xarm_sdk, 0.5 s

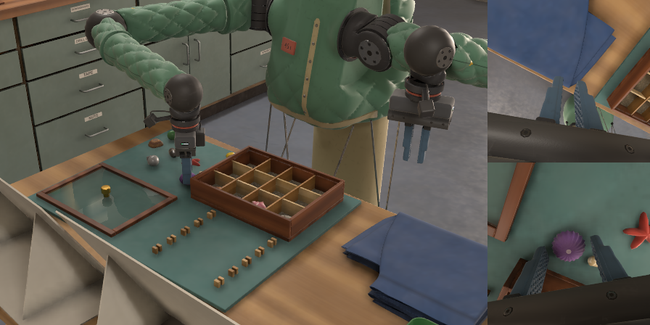R 726 160 37, 0 0 -100, -66 -76 1, 54. L 582 680 231, 0 0 -100, 38 -92 0, 16. Base. Camera 1596 1264 822, -61 -63 -48, -72 69 0
right.set_servo_cartesian([726.4, 160.3, 37.4, 179.7, 0.1, -40.9])
right.set_gripper_position(419)
left.set_servo_cartesian([582.5, 680.4, 230.9, 179.7, 0.0, 22.6])
left.set_gripper_position(125)
base.move(0.0, 0.0, 0.0)

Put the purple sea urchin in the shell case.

right.set_servo_cartesian([725.8, 160.7, 28.0, 179.8, 0.1, -41.0])
right.set_gripper_position(311)
left.set_servo_cartesian([582.2, 680.6, 230.9, 179.7, 0.0, 22.6])
